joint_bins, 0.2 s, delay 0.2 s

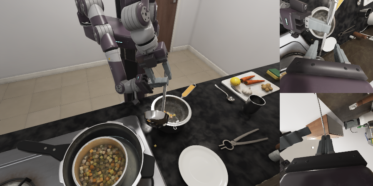R joints -53 84 30 28 -38 -85 -49, 331 403 280, -9 91 41, -33 36 -87, 3. L joints 19 17 18 103 -34 48 20, 382 396 339, -14 38 -91, -22 89 41, 53. Torso joints 895. Camera 800 505 672, -65 -30 -70, -43 90 0

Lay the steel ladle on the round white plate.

129 128 128 128 127 128 128 0 128 128 128 128 129 128 125 143 128
